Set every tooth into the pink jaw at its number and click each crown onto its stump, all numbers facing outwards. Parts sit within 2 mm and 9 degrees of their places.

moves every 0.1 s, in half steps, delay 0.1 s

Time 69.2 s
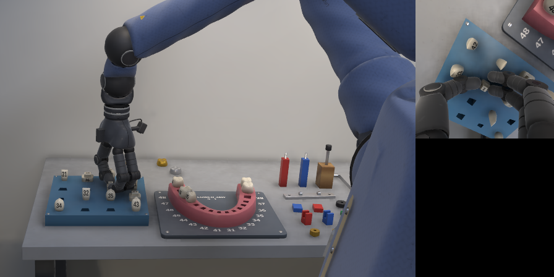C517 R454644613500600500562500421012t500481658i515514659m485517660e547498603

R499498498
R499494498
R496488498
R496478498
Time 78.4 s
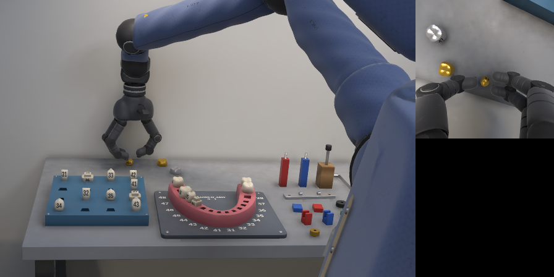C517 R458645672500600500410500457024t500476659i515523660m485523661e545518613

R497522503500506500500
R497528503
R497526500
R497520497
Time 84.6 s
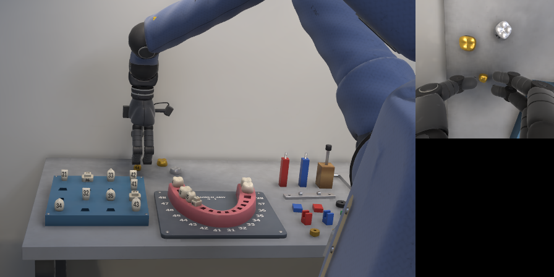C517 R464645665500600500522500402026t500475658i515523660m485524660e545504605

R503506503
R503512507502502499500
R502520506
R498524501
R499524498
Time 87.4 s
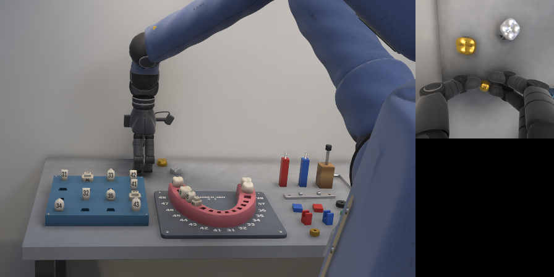C517 R465651666500600501521500402014t500480659i515515660m485518660e544507607

Rt500504498i500500499m500497499
Ri500500499
Rt500503499
Rm500497499
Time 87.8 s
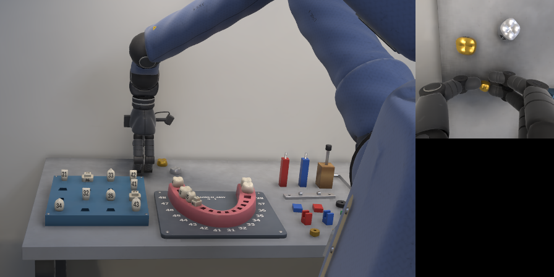C517 R465652666500600501521500402012t500481658i515515659m485518660e544507607

hold
Ri500499500
hold
R499498498
R499494498
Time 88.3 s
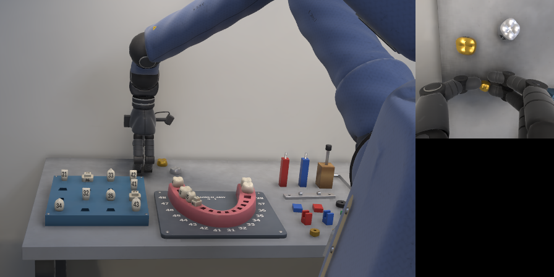C517 R465652666500600501521500402011t500482658i515514659m485518660e544507607

R496488498
R496480498
R497462497
R499444496
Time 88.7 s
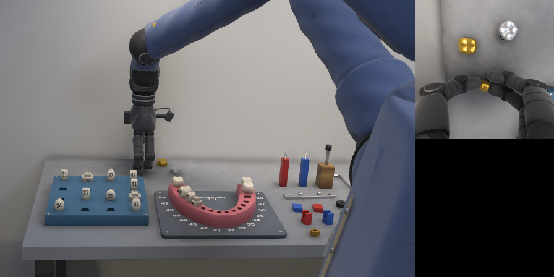C517 R465647666500600501521500402011t500482658i515514659m485518660e545505606

R502426490500502500500
R509420480500506500500
R522436454500514500500e553474499
R535462426499522498500
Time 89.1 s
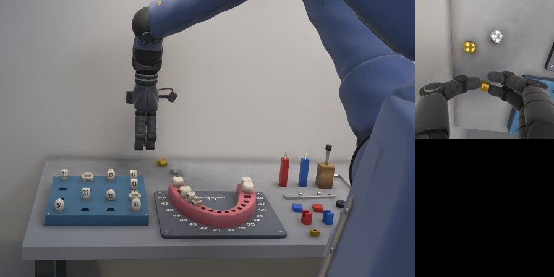C517 R466633663500600501518501402011t500482658i515514659m485518660e550498603

R548484400499528498500
R556496384499530498500
R559502376499530498500
R560502373497530500500
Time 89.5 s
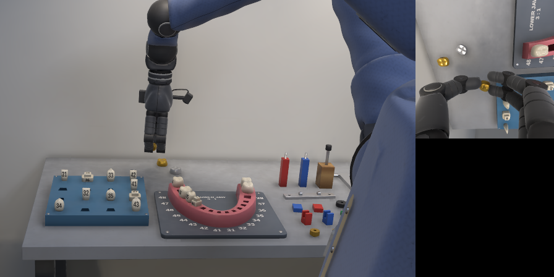C517 R479629639500600502495502400011t500482658i515514659m485518660e573492604

R560504373496530498500
R562504373496530498500
R560504373497530497500e572510504
R558502374497530497500e564512503
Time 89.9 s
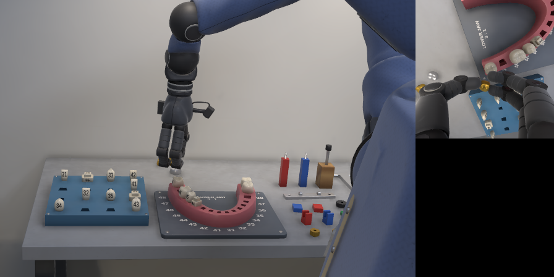C517 R491629616499600502476501403011t500482658i515514659m485518660e586493605

R554502385497530497500e557514503
R547504398497530500500e552516504
R539512418497524500500
R528518436496518498500
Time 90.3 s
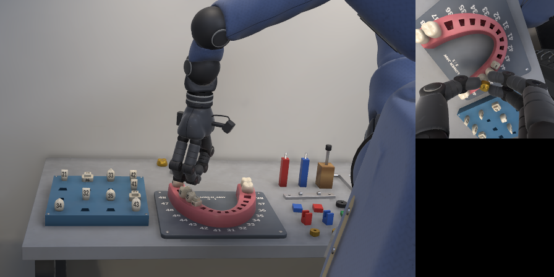C517 R503630592499600502455501411011t500482658i515514659m485518660e599493604

R514522463
R505522483499504498500
R501516494
R497508497
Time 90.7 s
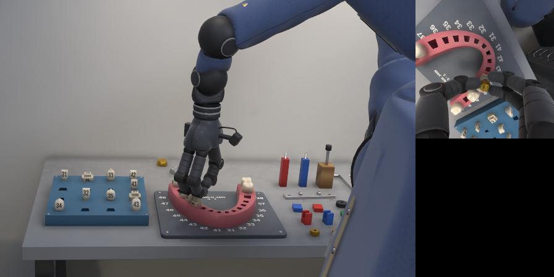C517 R506634587500600501451501413011t500482658i515514659m485518660e598495605

hold
Rm500496499
hold
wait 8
R497502500499502498500
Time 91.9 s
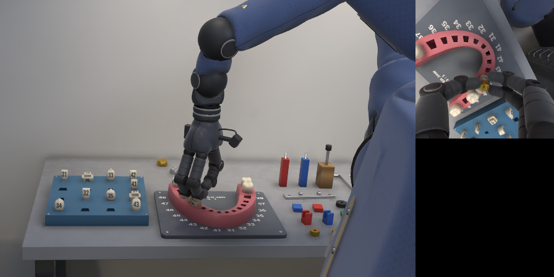C517 R506634587500600501451501413011t500482658i515514659m485517660e598496605

R497504500
R497506500498504501500
R497506500
R499506498
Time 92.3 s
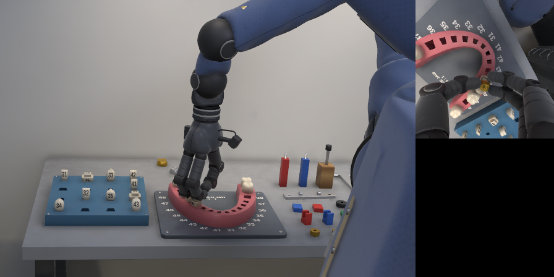C517 R506635587500600500449500414011t500482658i515514659m485517660e599497606

R497508497
R496508498
R496508498
R497508500
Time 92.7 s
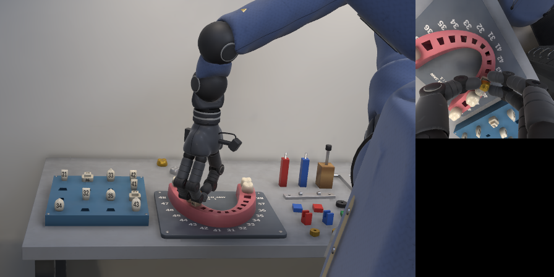C517 R506637587500600500449500414011t500482658i515514659m485517660e598498607

R497508500
hold
Rt500502500m500495498
R497500497
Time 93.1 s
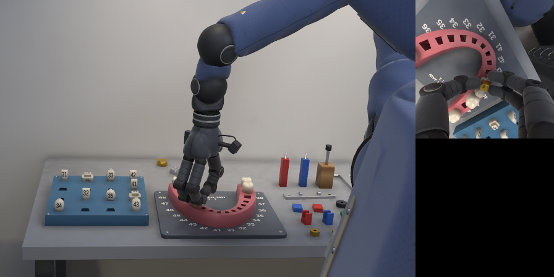C517 R506638587500600500449500414011t500481658i515514659m485517660e598498607

hold
hold
Rt500503499i500499500m500497498
Rt500501499m500499499
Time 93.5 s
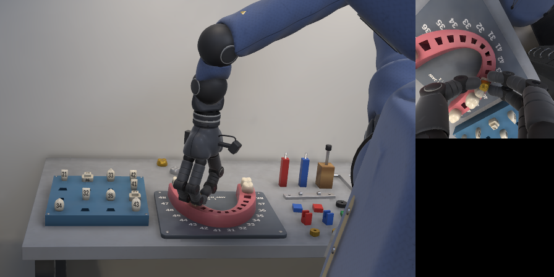C517 R506638587500600500449500414011t500481659i515514659m485517660e598498607

Rt500499500i500501500m500501500
Rt500498500i500503500m500502500
Rt500498500
hold
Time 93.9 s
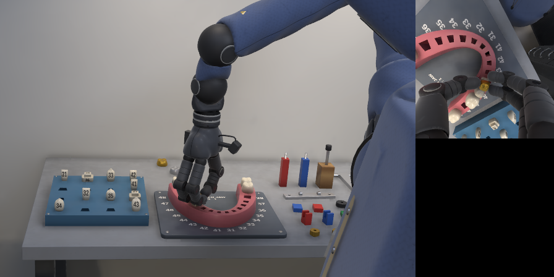C517 R506638587500600500449500414015t500480659i515515659m485519660e598498607

Rt500498500i500502500m500502500
R497500500t500495500i500507501m500505500
R497496500t500499500i500504501m500502500
R493482498502496499500t500499500i500504501m500502500
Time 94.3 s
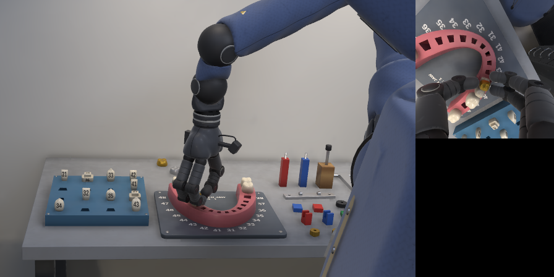C517 R506638587500600500449500414021t500477659i515519660m485521660e598498607

R485466497502492499500
R461462496500470500500
R437472494499442498500
R419486495500424497500
